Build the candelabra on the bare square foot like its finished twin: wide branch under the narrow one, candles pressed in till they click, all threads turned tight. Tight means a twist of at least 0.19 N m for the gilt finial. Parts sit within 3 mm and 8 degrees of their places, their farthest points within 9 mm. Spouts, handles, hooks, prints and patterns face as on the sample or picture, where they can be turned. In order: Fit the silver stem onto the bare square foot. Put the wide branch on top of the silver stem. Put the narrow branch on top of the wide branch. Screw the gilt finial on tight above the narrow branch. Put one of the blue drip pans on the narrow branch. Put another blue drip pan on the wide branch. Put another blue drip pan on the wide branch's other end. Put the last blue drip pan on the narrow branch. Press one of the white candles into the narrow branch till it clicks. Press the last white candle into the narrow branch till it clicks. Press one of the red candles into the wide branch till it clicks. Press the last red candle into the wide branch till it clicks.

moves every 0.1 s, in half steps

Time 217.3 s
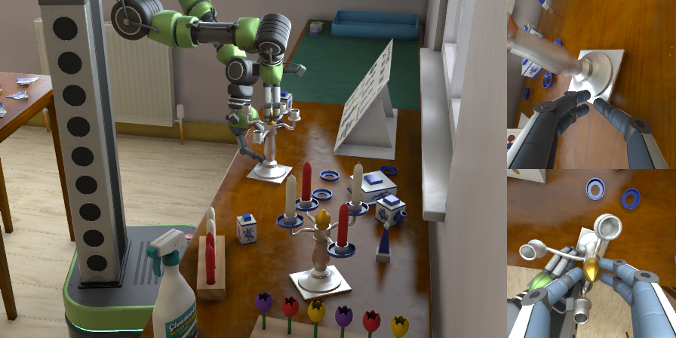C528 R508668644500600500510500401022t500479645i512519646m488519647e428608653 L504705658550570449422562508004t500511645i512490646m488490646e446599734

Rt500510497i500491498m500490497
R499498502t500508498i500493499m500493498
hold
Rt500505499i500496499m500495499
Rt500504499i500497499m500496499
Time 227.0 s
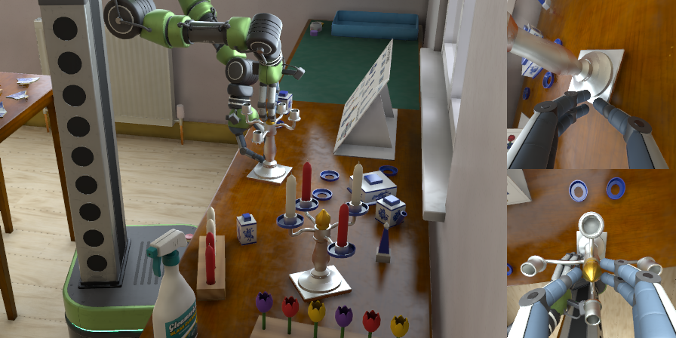C528 R508668644500600499477499403025t500478645i512521646m488520646e424608654 L504705658550570449422562508004t500511646i512490646m488490646e446599734

R500498500502504501500t500503500i500498500m500498500
R500500500500582503500t500506498i500496499m500495499
R499500502499622502500t500504499i500497499m500497499
R500498500500632500500t500504499i500497499m500497499
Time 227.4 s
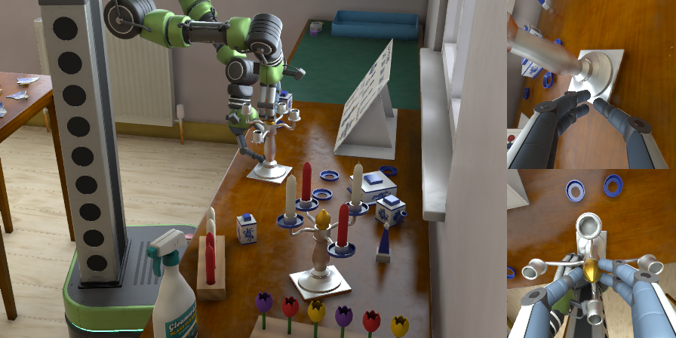C528 R509668644499600500462499408020t500480644i512518645m488518646e421608655 L504705658550570449422562508004t500511646i512490646m488490646e446599734

R500498500498634499500t500504499i500498500m500496499
R498498499500630497500t500505499i500497500m500494499
R500498500500624497500t500506498i500496499m500494498
R500498500500600497500t500505499i500497499m500496499
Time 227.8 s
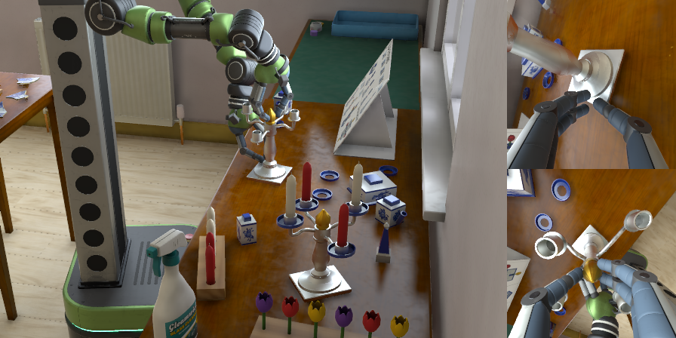C528 R509668644498600501407499464019t500481644i512517646m488518646e409606658 L504705658550570449422562508004t500511646i512490646m488490646e446599734

R500498503500528497500t500501500i500500499m500499500
R500498503498456499500t500499500i500502500m500501500
R499500502498402499500t500498500i500503500m500502500
R502500501500378500500i500502500
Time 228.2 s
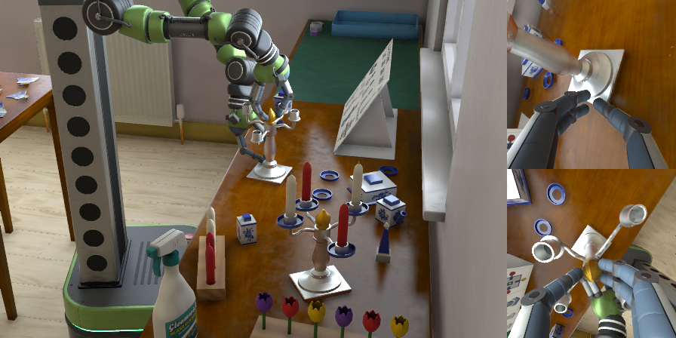C528 R508668644499600500410499456022t500479645i512519646m488519646e410606658 L504705658550570449422562508004t500511646i512490646m488490646e446599734

R500500503501370498500 Lt500518504
R502498501501366498500t500498501i500501501m500499500
R500498500501366498500t500500501m500499500
R500498500502368501500t500499501i500501501m500500501
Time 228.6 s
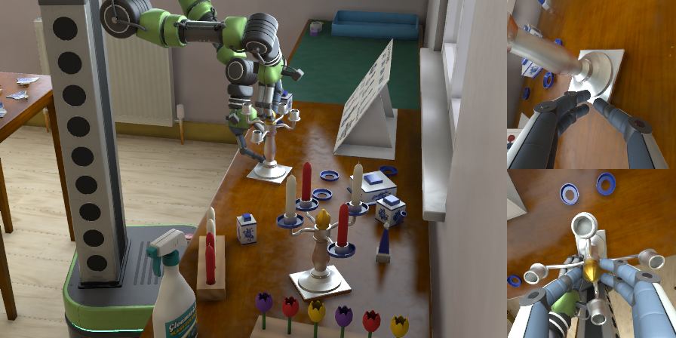C528 R509668644500600499471500404025t500477645i512520646m488519646e422608655 L504705658550570449422562508004t500511645i512490646m488490646e446599734

R500498500502432501500t500502500i500499500m500499500
R500498500502522501500t500506498i500496499m500496499
R500500500499594502500t500510497i500492498m500492498 Lt500518505
R499498502500626500500t500508497i500494498m500493498
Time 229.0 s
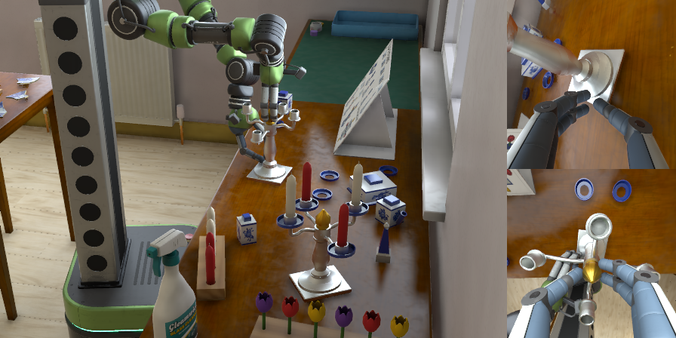C528 R509668644499600500477500403020t500480645i512517646m488518646e423608654 L504705658550570449422561508004t500511645i512490646m488490646e446599734

R500498500500634500500t500506498i500496499
R500498500498634499500t500507498m500493498
R500498500498628499500t500508498i500495499m500492498
R500498500500622497500t500509497m500491497
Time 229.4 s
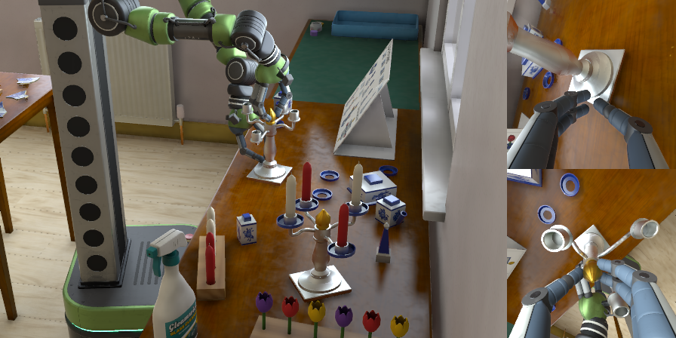C528 R509668644498600500413498450019t500481645i512516646m488518646e411607658 L504705658550570449422562508004t500511645i512490646m488490646e446599734

R499500502500464500500 L500500500500500500500
R499500502
hold
Ri500495498m500494498 Lt500514504
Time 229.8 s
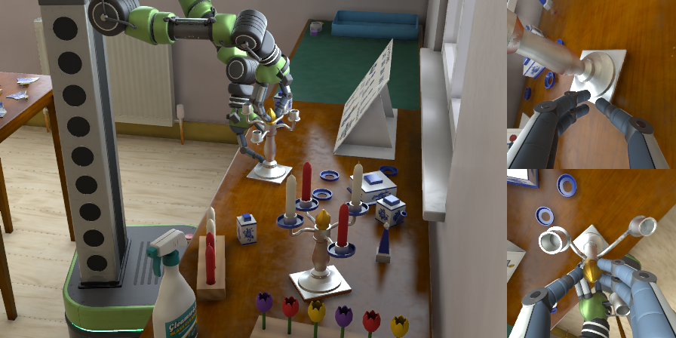C528 R509668644498600500420498441018t500482644i512517646m488517646e413607657 L505704658550570449422562508007t500514646i512490646m488490646e446600734

hold
R498498499501498498500t500504499i500496499m500496499 Lt500513504
R497498500501498496500t500501500i500499500m500499500 L494508501t500512503
R497498500501492496500t500508497i500493498m500493498 L496510502t500511503
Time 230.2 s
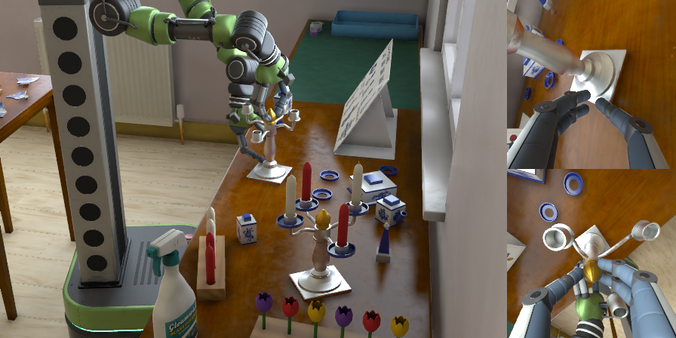C528 R509668644499600500422499438019t500481645i512518646m488517646e413607658 L505704658550570449422562508007t500514647i512490646m488490646e446600734

R497498500500480497500t500521490i500483493m500483493 L496512502t500511503
R500498500501474498500t500532482i500474488m500475488 L497512500t500511503
R500498500500480500500i500476489 L497512500t500511503
L497512500
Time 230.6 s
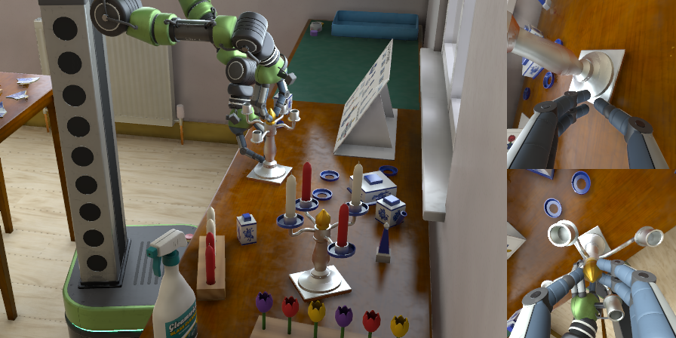C528 R509668644500600501429501429016t500482644i512516646m488516646e414607657 L504705658550570449422562508004t500512645i512490646m488490646e447599734

Lt500512504
R498496499501504498500
R498496499501518498500
R498498499500530500500 Lt500513505
